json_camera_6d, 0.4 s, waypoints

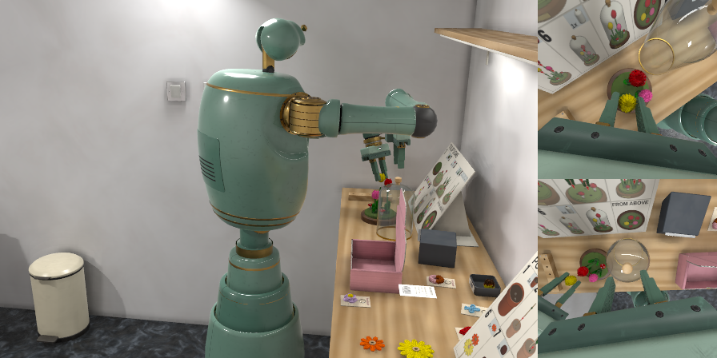R 445 -56 1868, 6 95 30, 3 30 -95, 44. L 426 -7 2065, 22 97 -3, -81 17 -56, 29. Base. Camera 765, 0 -95 -30
{"right": {"position": [0.445, -0.056, 1.868], "rotation": [0.998, -0.068, 0.011, 0.031, 0.297, -0.954], "gripper": 0.044}, "left": {"position": [0.426, -0.007, 2.065], "rotation": [0.540, -0.146, -0.829, -0.811, 0.173, -0.559], "gripper": 0.029}, "base": [0.000, 0.000, 0.000]}

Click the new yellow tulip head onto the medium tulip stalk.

{"right": {"position": [0.445, -0.056, 1.868], "rotation": [0.998, -0.068, 0.011, 0.031, 0.297, -0.954], "gripper": 0.044}, "left": {"position": [0.424, 0.014, 2.072], "rotation": [0.543, -0.137, -0.829, -0.811, 0.174, -0.559], "gripper": 0.023}, "base": [0.000, 0.000, 0.000]}
